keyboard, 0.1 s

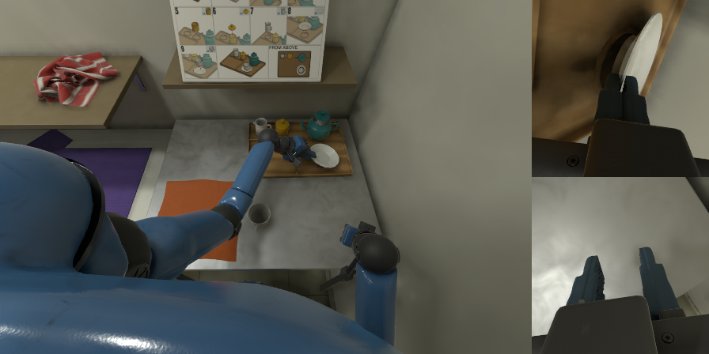R 266 643 210, 20 87 46, 92 0 -40, 36. L 184 690 545, 78 60 16, 59 -80 12, 5. Base. Head 19 57. Camera 738, 0 84 54, 100 0 0

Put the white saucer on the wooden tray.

L> d1 w1 z40 B 0 0 0.1
